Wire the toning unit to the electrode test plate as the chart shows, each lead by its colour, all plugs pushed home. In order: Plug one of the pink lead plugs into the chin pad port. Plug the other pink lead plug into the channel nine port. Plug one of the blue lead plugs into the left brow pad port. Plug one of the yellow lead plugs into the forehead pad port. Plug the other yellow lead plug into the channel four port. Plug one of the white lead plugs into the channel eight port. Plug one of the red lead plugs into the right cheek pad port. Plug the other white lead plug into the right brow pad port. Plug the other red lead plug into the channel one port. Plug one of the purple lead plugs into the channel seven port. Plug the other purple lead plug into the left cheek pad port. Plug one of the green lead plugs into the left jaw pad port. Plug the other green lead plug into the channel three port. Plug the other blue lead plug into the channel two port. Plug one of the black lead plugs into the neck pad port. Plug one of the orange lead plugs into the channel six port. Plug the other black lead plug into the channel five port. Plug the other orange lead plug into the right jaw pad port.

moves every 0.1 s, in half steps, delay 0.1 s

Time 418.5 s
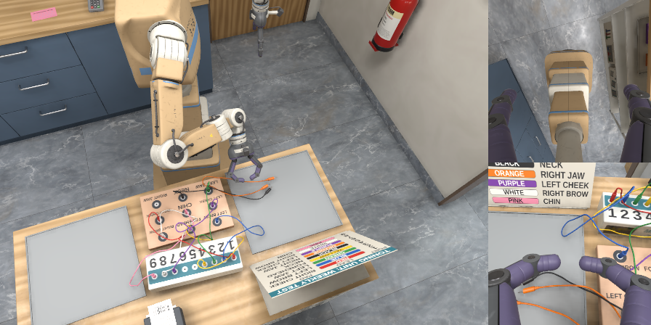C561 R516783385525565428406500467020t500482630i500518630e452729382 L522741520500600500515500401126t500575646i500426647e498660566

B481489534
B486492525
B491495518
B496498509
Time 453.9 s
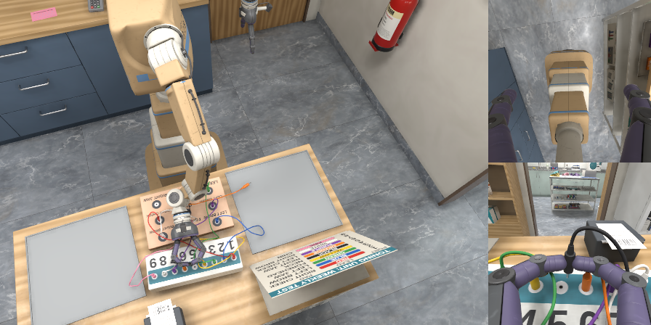C561 R467798312523523405403500476005t500489630i500510630e476728383 L514741523500600500525500403126t500575646i500426647e483660566

R507512507484500498500
R506514508482500498500
R506516508482500498500
R506516508482500498500
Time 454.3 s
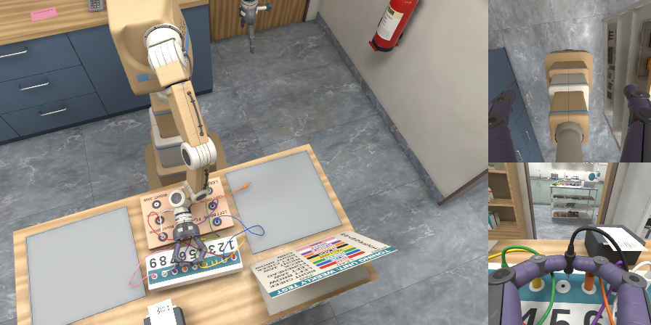C561 R468799312523514404403498476005t500489630i500510630e473736387 L514741523500600500525500403126t500575646i500426647e483660566

R504516507484502498500
R502514506490502500500
R498514504
R499514503
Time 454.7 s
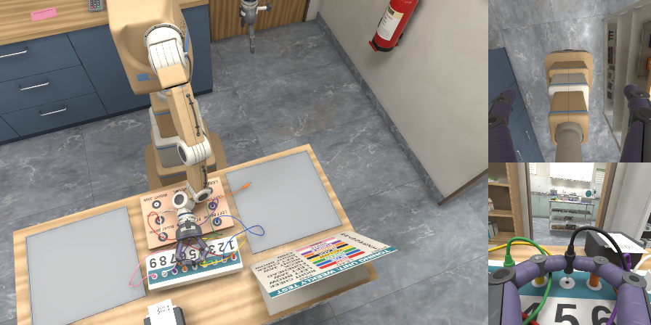C561 R469802313522503403403495478005t500489630i500510630e469745395 L514741523500600500525500403126t500575646i500426647e483660566

R499512503
R498512501
R500514500
hold
